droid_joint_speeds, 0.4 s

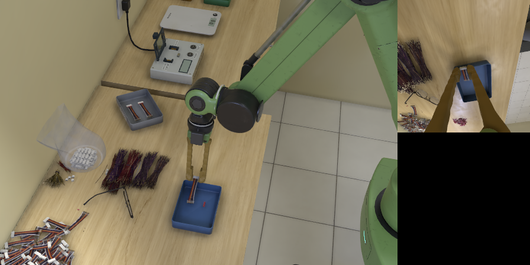R joints 8 31 151 10 91 82, 620 -38 53, 0 17 -98, -100 0 0, 17. Torso joints 189. Camera 427 957 1189, 14 -71 -69, -97 -22 3

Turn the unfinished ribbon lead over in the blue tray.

[0.00, 0.01, 0.00, 0.00, 0.01, 0.00, 0.87, 0.000]
